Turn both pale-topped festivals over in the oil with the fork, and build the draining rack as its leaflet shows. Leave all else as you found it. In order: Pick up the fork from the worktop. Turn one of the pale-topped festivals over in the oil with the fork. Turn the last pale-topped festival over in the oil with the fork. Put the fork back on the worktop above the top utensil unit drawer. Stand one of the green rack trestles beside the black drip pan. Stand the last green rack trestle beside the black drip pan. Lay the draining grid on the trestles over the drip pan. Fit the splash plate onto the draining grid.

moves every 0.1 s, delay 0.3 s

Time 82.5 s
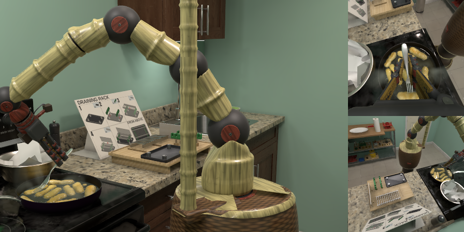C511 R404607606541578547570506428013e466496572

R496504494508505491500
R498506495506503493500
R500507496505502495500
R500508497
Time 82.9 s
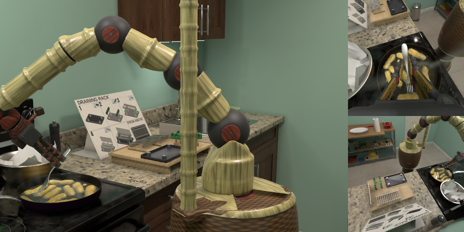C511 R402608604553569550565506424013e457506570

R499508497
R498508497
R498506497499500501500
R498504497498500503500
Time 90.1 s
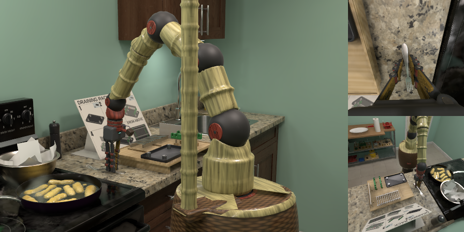C511 R439641686494600503449500414027e493498627

hold
hold
hold
hold
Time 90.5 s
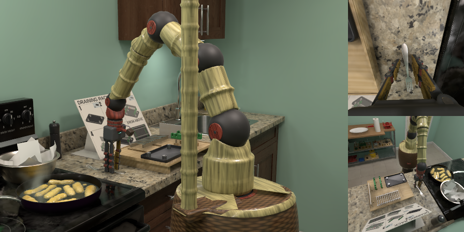C511 R439641686494600503449500414036e493498627

R502490499
R502477499
R502461500
R502451500500501500500
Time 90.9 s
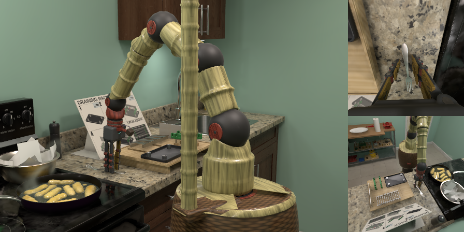C511 R439640686494600503449500414036e494497627

R507449504500507502500
R516454510500516505500
R524466516500525507500
R529479519500531509500
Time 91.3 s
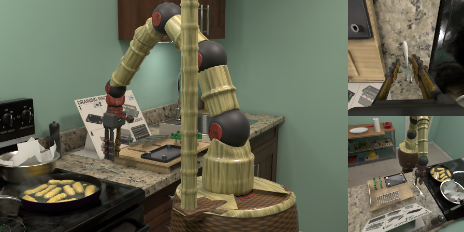C511 R440622686493600504446500416036e500489620

R531488520500533510500
R531491521499533511500
R530491521498533512500
R531491521497533512500
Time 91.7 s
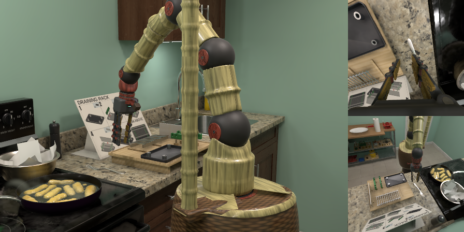C511 R451612694483598510417491445036e511482617

R532492520496532512500
R531492520496531513500
R531494520495531514500
R531493521494531514500
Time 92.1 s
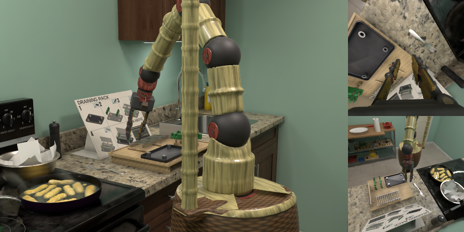C511 R463609703473595517404474490036e520480616

R531494521493531515500
R531494520492530515500
R531495519491530516500
R531494520490529517500
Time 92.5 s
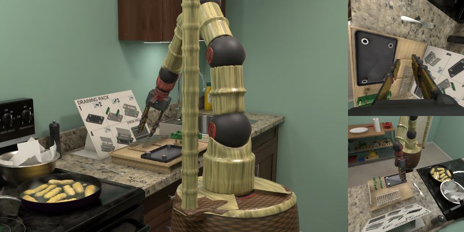C511 R476607711462589524417456535036e528479617

R531496520490528517500e515503514
R530496520489528517500
R530496520488527518500
R530497519488526519500
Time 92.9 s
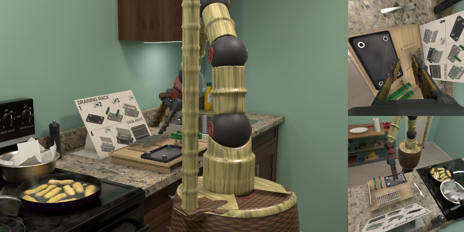C511 R489606720452583529452448570036e535480620

R530496519487526519500
R530496519486526519500
R529497519485525520500
R529498519485523520500
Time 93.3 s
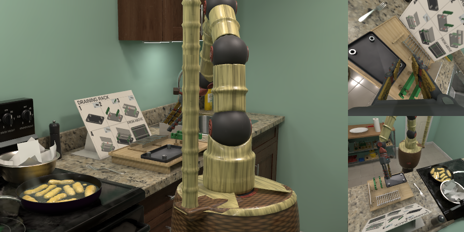C511 R501605728443575535498456590036e542483626

R528501518485522520500
R527504517485520519500
R520509513489515515500
R511514507494509508500
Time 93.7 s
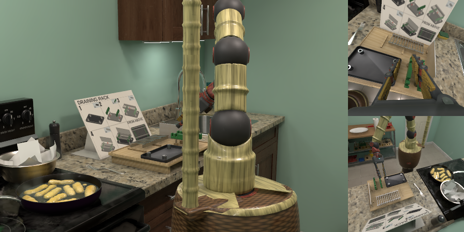C511 R513605737436565540539482590036e550487633

R504514501498504503500
R501507499499502501500
hold
hold
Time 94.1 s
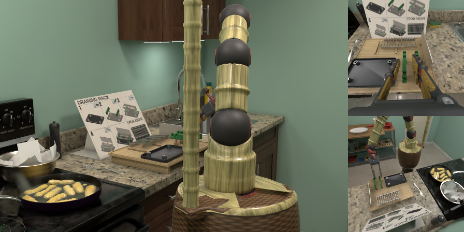C511 R519610741433561543553500585036e555492639

R500499498
hold
hold
hold
